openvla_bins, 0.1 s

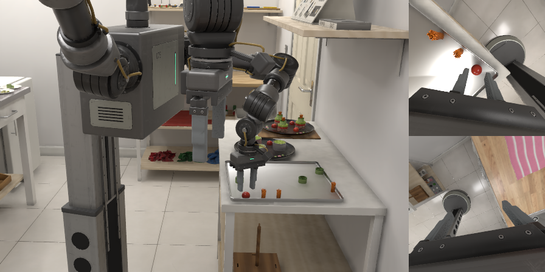R 9 9 693, -2 95 30, -25 29 -92, 110. L 141 168 1440, -2 95 31, -90 12 -42, 36. Base. Camera 1521, 2 -95 -30

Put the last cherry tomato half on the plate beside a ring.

128 128 128 128 128 128 255 128 134 130 128 128 128 85 128 128 128
